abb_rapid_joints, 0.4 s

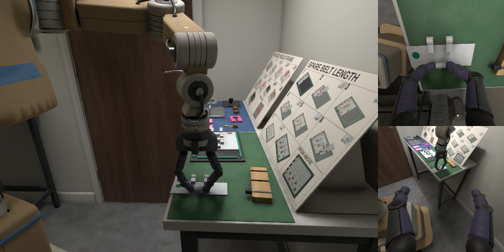R joints 33 59 -31 145 -50 -6 168, 313 -100 242, 27 85 -45, 96 -29 4, 126, tips 0 -74 146, 0 74 147. L joints 85 30 -107 83 -69 -2 -20, 428 267 20, -1 0 -100, 96 29 -1, 21, tips 0 19 146, 0 -18 147. Torso joints 570. Camera 623 -168 347, -41 84 -34, 91 42 -6
T_ROB_R: MoveAbsJ [33.0,59.2,-31.4,144.7,-50.2,-6.3,168.3], vmax, fine, tool0;
T_ROB_R: g_MoveTo 126.1;
T_ROB_R: Set_thumb [0.0,-74.4,146.1];
T_ROB_R: Set_index [0.0,73.6,146.7];
T_ROB_L: MoveAbsJ [85.4,30.1,-107.5,83.0,-69.3,-2.2,-19.7], vmax, fine, tool0;
T_ROB_L: g_MoveTo 20.6;
T_ROB_L: Set_thumb [0.0,19.0,145.8];
T_ROB_L: Set_index [0.0,-18.2,146.6];
Set_torso [570.3];

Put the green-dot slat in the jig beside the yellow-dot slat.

T_ROB_L: MoveAbsJ [85.4,30.1,-107.5,82.9,-69.3,-2.2,-19.8], vmax, fine, tool0;
T_ROB_L: g_MoveTo 0.7;
T_ROB_L: Set_thumb [0.0,3.7,139.8];
T_ROB_L: Set_index [0.0,3.3,137.0];
